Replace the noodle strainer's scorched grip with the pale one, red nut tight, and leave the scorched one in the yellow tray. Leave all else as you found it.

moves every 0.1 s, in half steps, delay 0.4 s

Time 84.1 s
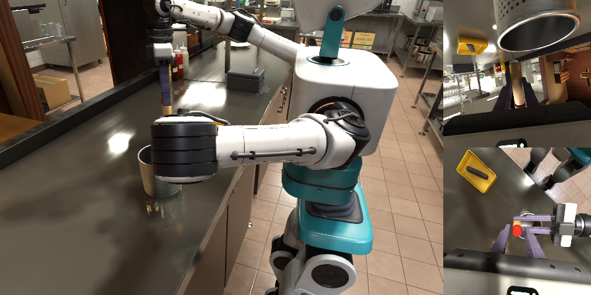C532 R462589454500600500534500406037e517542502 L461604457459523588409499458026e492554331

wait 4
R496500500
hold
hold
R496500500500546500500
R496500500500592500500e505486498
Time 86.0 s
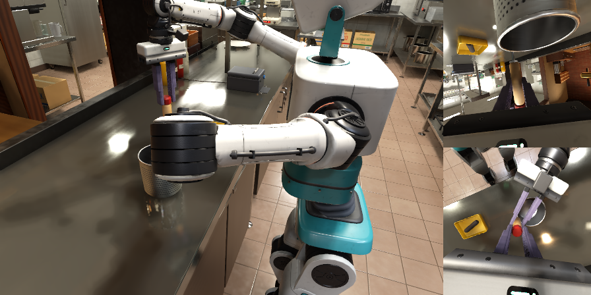C532 R462589454500600500419500441028e518539502 L461604457459523588409499458026e492553331

R496500503500610500500
R497500501500610500500
R497500501500608500500e511480497
R499500502500608500500
R499500502500610500500
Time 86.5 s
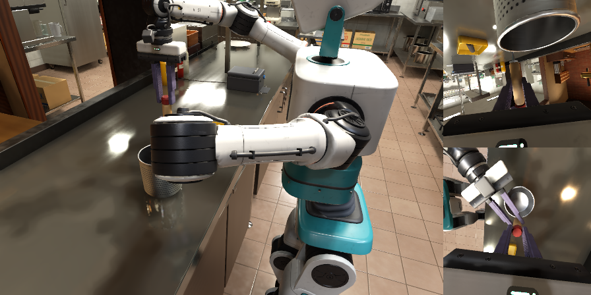C532 R462589454501600500408501539028e519536501 L461604457459523588409499458026e492554331

R497500501500610500500
R498500499500608500500
R498500499502608501500
R498500499500610500500
R497502501500610500500e512480490
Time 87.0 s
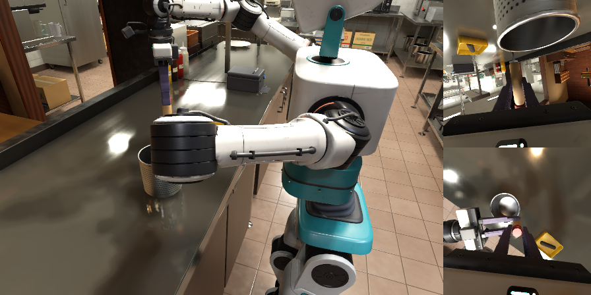C532 R462589454500600499487501599028e521532500 L461604457459523588409499458026e492554331

R500500500500608500500
R498500499500608500500
R498502499500608500500
R498502499500610500500
R498502499500610500500
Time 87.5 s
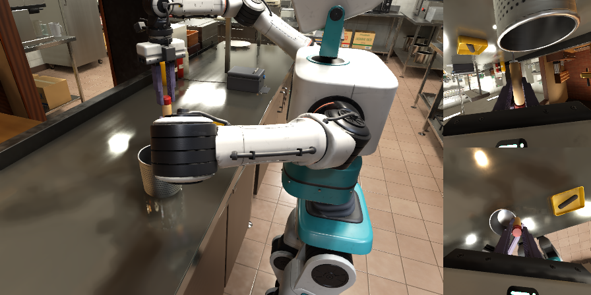C532 R462589454500600500572500570028e523528498 L461604457459523588409499458026e492554331

R498502499500600500510
R497502501500562500500
R496500500500522500500
hold
hold
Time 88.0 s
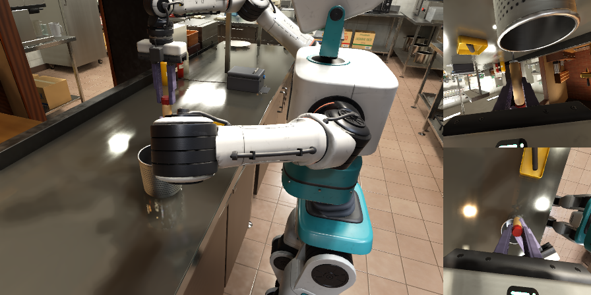C532 R462590454500600500594500465028e525523495 L461604456459523588409499458026e492554331

hold
R499502502500492500500
R499502502500454500500
R497502501500414500500
R497502501500394500500e494512508
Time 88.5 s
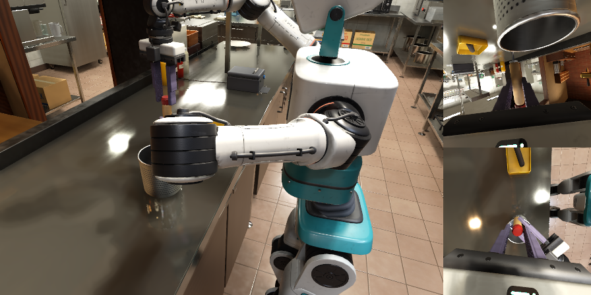C532 R462589454500600500586500448038e526522494 L461604456459523588409499458026e492554331

R498502499500392500500
R498500499502392501500
R497500501502390501500
R499502502500390500500
R497502501500392500500
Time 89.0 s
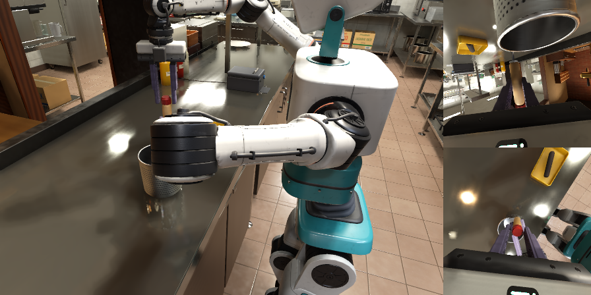C532 R462590454500600500599500511038e525524496 L461604457459523588409499458026e492554331

R497502501500392500500
R497502501500390500500
R499502502502390501500
R498502499502392501500
R498502499501392498500e495510502
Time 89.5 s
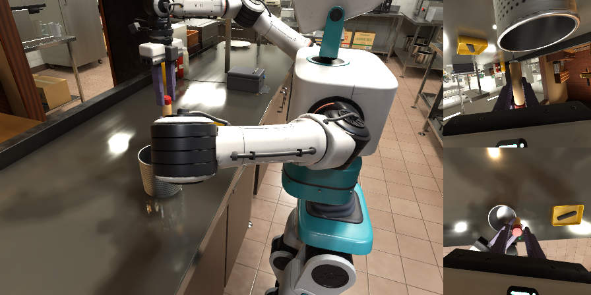C532 R462589454500600500542500591038e522529499 L461604457459523588409499458026e492554331

R497502501501390498500
R498502499500390500500
R499502502500392500500
R497500501500392500500
R498502499500390500500
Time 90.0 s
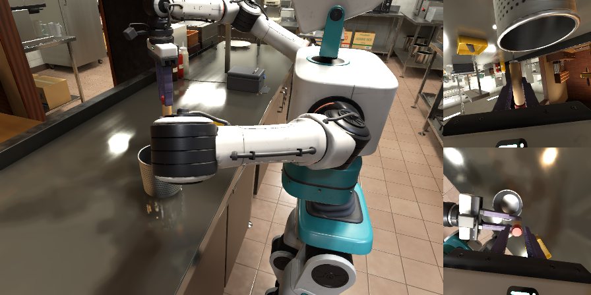C532 R462589454500600500452500588038e520533500 L461604457459523588409499458026e492554331

R498502499500390500500
R497502501500392500500
R497500501502392501500
R499500502502390501500e498504499
R499502502501390498500
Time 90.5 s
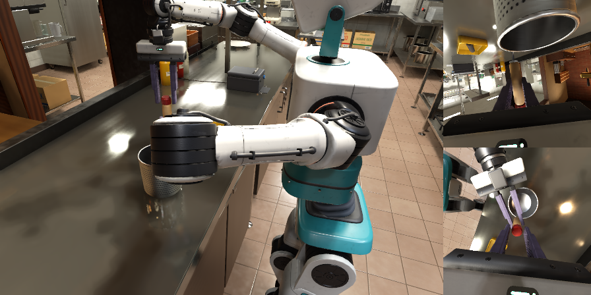C532 R462590454500600500400500493038e519537502 L461604456459523588409499458026e492554331

R497502501501392498500
R498502499500392500500
R498502499500390500461
R497502501502390501500
R497502501502398501500
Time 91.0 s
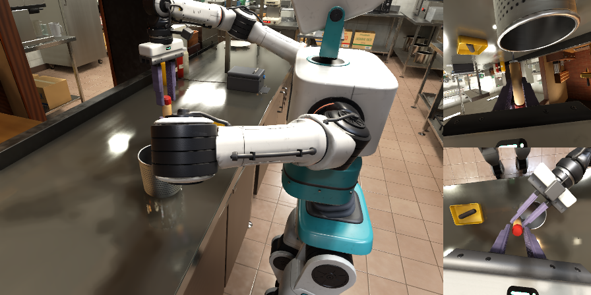C532 R462589454500600500455500411038e518540502 L461604457459523588409499458026e492554331

R499500502500438500500
R497500501500478500500
hold
hold
hold
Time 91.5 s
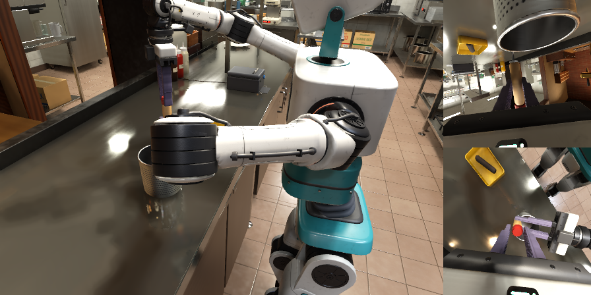C532 R462590454500600500548500412029e516543502 L461604457459523588409499458026e492554331

hold
R497500501500548500500
R497500501500592500500
R497502501500608500500e505484498
R497502501500610500500
R497502501500610500500
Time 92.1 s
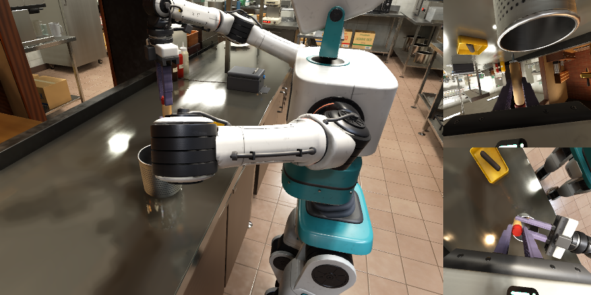C532 R462590454500600500548500412028e516543502 L461604457459523588409499458026e492554331

R497500501498608499500
R497500501498608499500
R497500501500610500500
R498500499500610500500
R498502499499610502500
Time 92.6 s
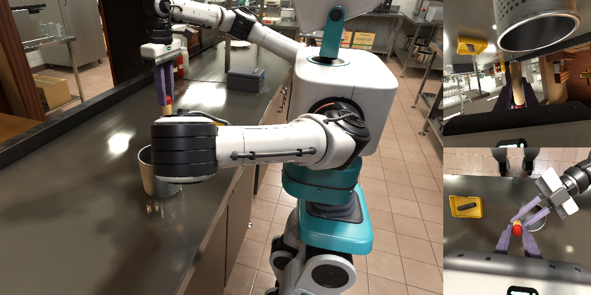C532 R462590454500600500450500413028e517540502 L461604457459523588409499458026e492554331

R497502501499610502500e509482500
R497502501499608502500
R496502500499608502500
R496502500499610502500
R496502500499610502500
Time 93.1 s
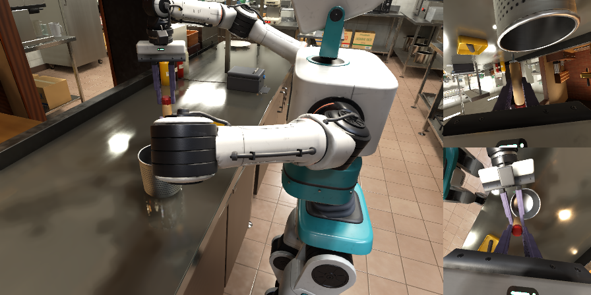C532 R462590454500600500400500499028e518538501 L461604457459523588409499458026e492554331

R497502501499608502500
R497502501500610500500
R496502500502610501500e510480494
R497502501502608501500
R497502501502608501500
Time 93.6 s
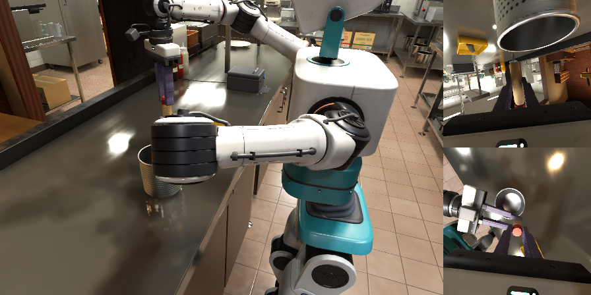C532 R462590454501600500440501580028e520534500 L461604457459523588409499458026e492554331

R497502501502610501500
R497502501502610501500
R497502501502610501500
R497502501500610500500e512478486
R497502501500608500500
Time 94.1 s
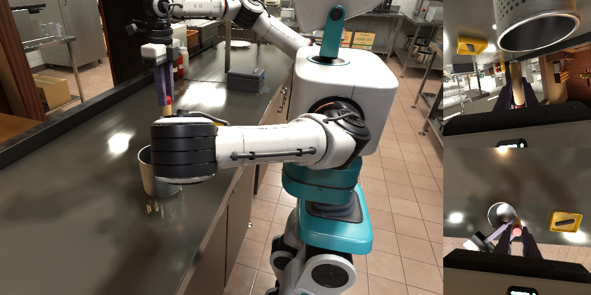C532 R462590454500600499547500588028e522530499 L461604457459523588409499458026e492554331

R497502501500608500500
R497502501500610500500
R497502501501602498510
R497502501500564500500
hold
